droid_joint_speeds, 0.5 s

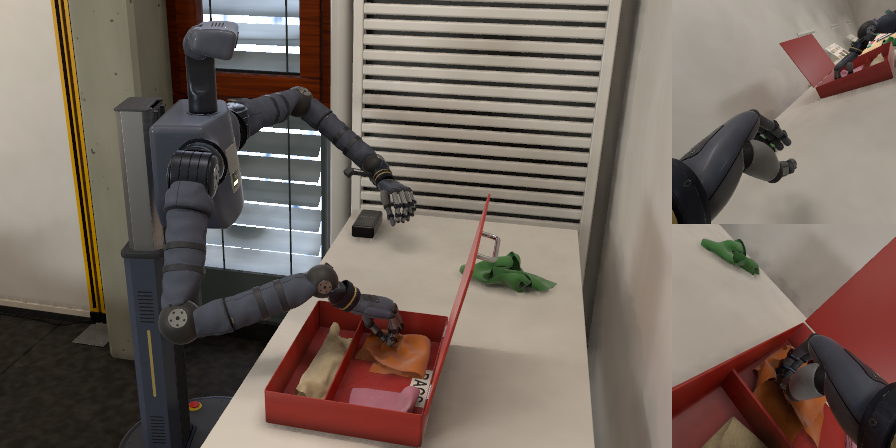R joints -3 39 -1 115 36 -53 5, 513 -309 831, 26 6 -96, 94 21 26, 0, tips 16 42 123, 21 54 125, 4 52 124, -12 48 122, -27 51 109. L joints 93 63 -126 91 15 36 68, 540 226 907, 16 -54 -82, -47 69 -55, 21, tips 15 -28 125, 21 -64 126, 4 -65 126, -13 -64 121, -28 -67 110. Torso joints 681. Base. Camera 482 -1882 1747, -5 92 -38, 100 6 0

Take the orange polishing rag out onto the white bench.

[0.05, 0.01, 0.06, 0.13, -0.04, -0.15, 0.12, 1.00, 0.000, 0.000, 0.000, 0.000, 0.000, 0.000, 0.000, 0.000, 0.000, 0.000, 0.000, 0.000, 0.000, 0.000, 0.000, 0.00, 0.00, 0.00, 0.00, 0.00, 0.00, 0.00, 0.78, 0.000, 0.000, 0.000, 0.000, 0.000, 0.000, 0.000, 0.000, 0.000, 0.000, 0.000, 0.000, 0.000, 0.000, 0.000, 0.000, 0.000, 0.000, 0.000]
